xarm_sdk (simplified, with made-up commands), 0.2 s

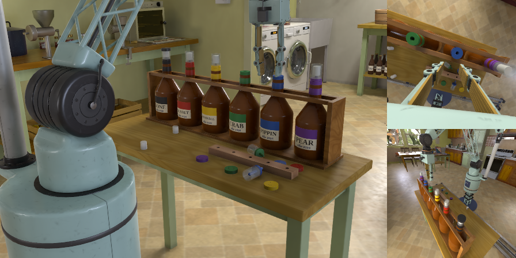R 842 39 317, 3 -2 -100, 17 -99 2, 53. Camera -404 -779 586, 68 66 -32, 69 -73 -3
arm.set_servo_cartesian([842.5, 39.2, 317.1, 178.6, -1.4, 9.6])
arm.set_gripper_position(254)

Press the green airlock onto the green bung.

arm.set_servo_cartesian([810.0, 43.8, 295.6, 177.0, -1.7, 18.7])
